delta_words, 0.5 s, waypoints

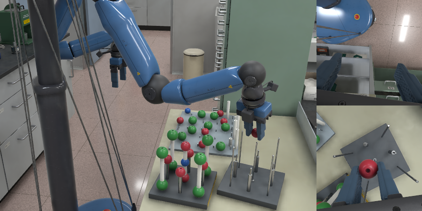R 307 560 1046, 19 96 21, 73 1 -68, 30. L -186 613 1666, 0 100 0, 27 0 96, 94. Base. Camera 761, 0 41 91, 100 0 0

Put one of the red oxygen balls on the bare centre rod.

R right 4 near 13 cw 1 tipright 1 close 6 L right 0 B500500500
